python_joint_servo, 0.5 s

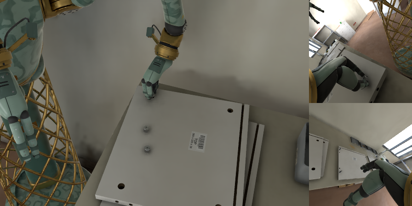R joints 148 3 58 97 110 59 -97, 401 17 280, 0 0 -100, 100 0 0, 81, tips 13 -10 103, 18 89 104, 3 90 105. L joints 131 41 -54 112 -115 60 -2, 207 351 49, 0 0 -100, -54 84 0, 5, tips 13 -25 105, 13 -49 106, 6 -37 55. Torso joints 665. Camera 832 38 754, -61 32 -73, 44 90 2
right.servo_j([2.581, 0.058, 1.019, 1.701, 1.916, 1.029, -1.697])
right.gripper.move(0.081)
right.move_thumb(0.013, -0.010, 0.103)
right.move_index(0.018, 0.089, 0.104)
right.move_middle(0.003, 0.090, 0.105)
left.servo_j([2.278, 0.716, -0.947, 1.962, -2.015, 1.052, -0.041])
left.gripper.move(0.005)
left.move_thumb(0.013, -0.025, 0.105)
left.move_index(0.013, -0.049, 0.106)
left.move_middle(0.006, -0.037, 0.055)
torso.move(0.665)

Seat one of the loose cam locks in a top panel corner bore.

left.servo_j([2.277, 0.716, -0.946, 1.962, -2.015, 1.051, -0.041])
left.gripper.move(0.018)
left.move_thumb(0.013, -0.019, 0.105)
left.move_index(0.013, -0.062, 0.105)
left.move_middle(0.006, -0.037, 0.057)
